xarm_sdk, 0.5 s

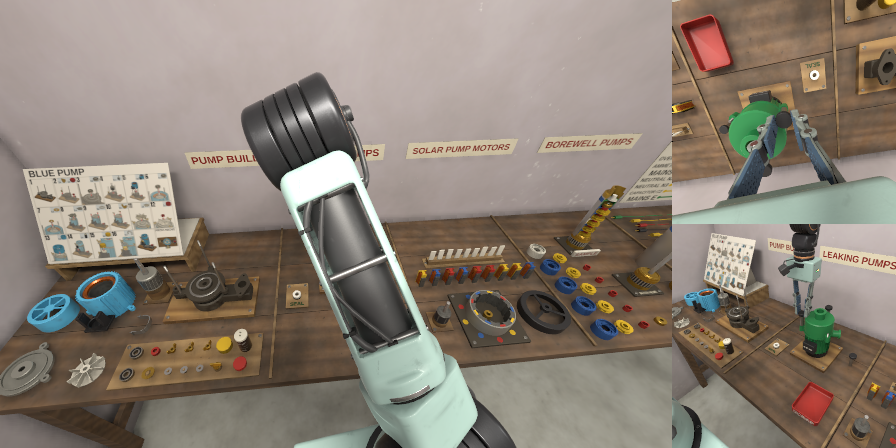R 570 40 216, -1 0 -100, 2 100 0, 26. Base. Camera 2 119 779, 73 -14 -66, -19 -98 0
arm.set_servo_cartesian([570.2, 40.1, 215.7, -179.8, -0.4, 178.6])
arm.set_gripper_position(161)
base.move(0.0, 0.0, 0.0)

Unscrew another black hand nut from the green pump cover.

arm.set_servo_cartesian([570.0, 39.1, 215.7, -180.0, -0.2, 233.6])
arm.set_gripper_position(115)
base.move(-0.1, 0.0, 0.0)
